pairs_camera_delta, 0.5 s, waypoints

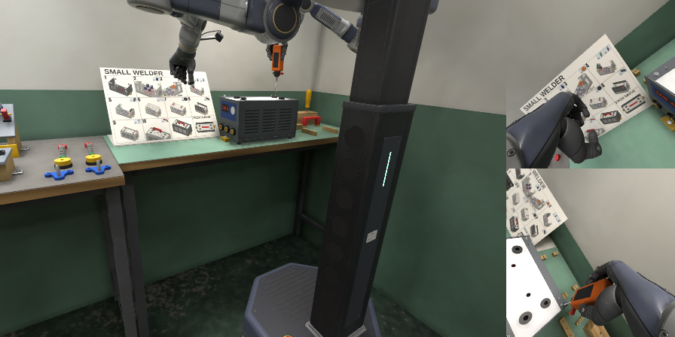R 105 -495 1231, 0 92 39, -85 -21 48, 36, tips 16 21 124, 22 71 125, 5 72 126, -12 73 122, -28 69 109. L -243 -305 1018, -5 94 34, 55 31 -77, 16, tips 17 -25 106, 17 -69 107, 7 -43 74, -10 -41 66, -21 -39 60. Base. Camera 1104, 5 -94 -34

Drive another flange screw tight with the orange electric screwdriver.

R: position x=+0 y=+0 z=+1 rotation rx=-0.1 ry=+2.4 rz=+0.8 grip=-15 thumb thumb_x=+6 thumb_y=+34 thumb_z=-12 index index_x=-1 index_y=-18 index_z=-5 middle middle_x=-1 middle_y=-11 middle_z=-3 ring ring_x=+0 ring_y=-4 ring_z=-1 little little_x=+0 little_y=+0 little_z=+0 | L: position x=+0 y=+0 z=+0 grip=+1 thumb thumb_x=+0 thumb_y=+0 thumb_z=+0 index index_x=+0 index_y=+0 index_z=+0 middle middle_x=+0 middle_y=+0 middle_z=+0 ring ring_x=+0 ring_y=+0 ring_z=-1 little little_x=+0 little_y=+0 little_z=+0
